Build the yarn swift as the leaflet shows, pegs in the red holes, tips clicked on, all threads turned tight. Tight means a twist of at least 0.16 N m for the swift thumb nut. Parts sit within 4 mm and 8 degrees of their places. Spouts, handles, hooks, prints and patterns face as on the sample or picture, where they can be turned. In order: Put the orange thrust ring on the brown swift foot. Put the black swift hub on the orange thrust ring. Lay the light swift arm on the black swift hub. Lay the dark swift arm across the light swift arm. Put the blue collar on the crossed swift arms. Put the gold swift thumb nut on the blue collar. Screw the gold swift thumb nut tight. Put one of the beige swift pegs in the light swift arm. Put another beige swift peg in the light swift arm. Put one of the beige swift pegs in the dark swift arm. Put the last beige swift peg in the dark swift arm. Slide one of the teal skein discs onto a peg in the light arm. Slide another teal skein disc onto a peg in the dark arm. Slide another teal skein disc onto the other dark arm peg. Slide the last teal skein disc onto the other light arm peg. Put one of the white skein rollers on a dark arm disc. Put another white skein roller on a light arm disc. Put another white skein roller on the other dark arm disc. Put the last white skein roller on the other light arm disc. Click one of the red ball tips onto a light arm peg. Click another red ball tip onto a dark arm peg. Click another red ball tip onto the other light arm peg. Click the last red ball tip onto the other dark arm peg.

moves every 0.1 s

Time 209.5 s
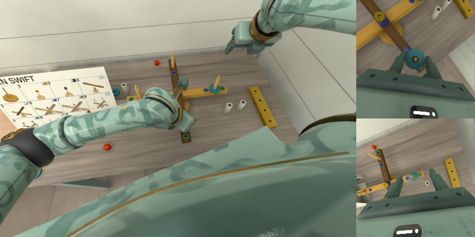C562 R550586358498586550600500504068e618539302 L507618310534587537574500433050e419581271

L499522500
L499528500
L499531499
L500526499
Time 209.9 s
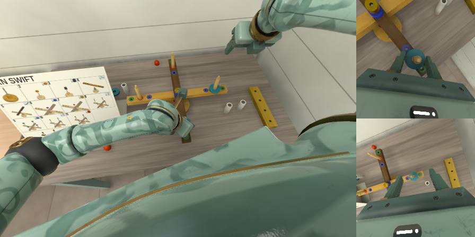C562 R550586358498586550600500504068e618539302 L506629310533587537575500433050e419586267

L500519499e503510493
L500510500e502507495
hold
hold
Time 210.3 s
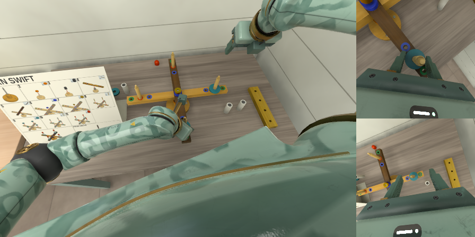C562 R550586358498586550600500504068e618539302 L506634310534586537574500433050e420588265

hold
hold
L500500499500500500518
hold
hold
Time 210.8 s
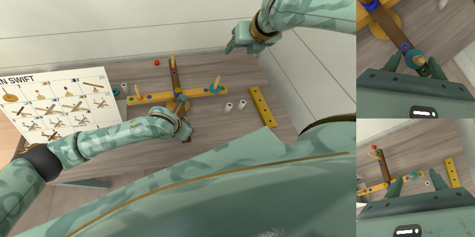C562 R550586358498586550600500504068e618539302 L506634310534586537575500433068e420588265

L500499500
L500497500
L500487500
L500474500
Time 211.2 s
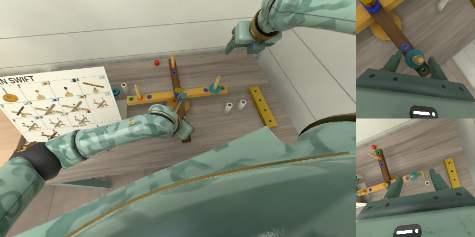C562 R550586358498586550600500504068e618539302 L506631310534586537575500433068e419587266

L500461500
L498455499
L487462497500496500500
L473477494500491501500e481491498
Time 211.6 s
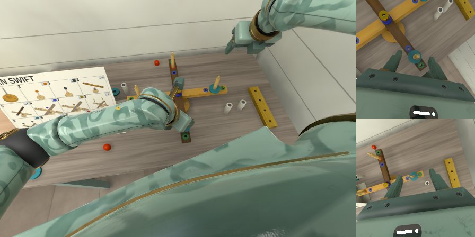C562 R550586358497586550600500504068e618539302 L502615309532586539577500436068e416579271

L459493491500487500500e472500486
L450505488499484500500e465504477
L446511487499483500500e463505471
L447513488500483501500e465505467
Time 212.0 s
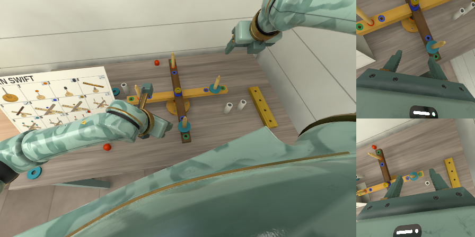C562 R550586358498586550600500504068e619539302 L485615305524587544588500453068e403580262

L447515487500483501500
L447515487500483500500
L447514487500483500500
L447514487500483501500
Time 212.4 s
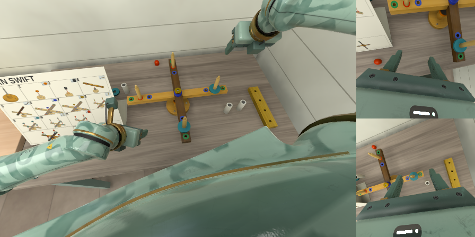C562 R550586358497586550600500504068e618539302 L459622300511586549598500479068e388581246

L447514487500483501500
L448514487500483501500
L447513486500483500500
L447514486500483500500
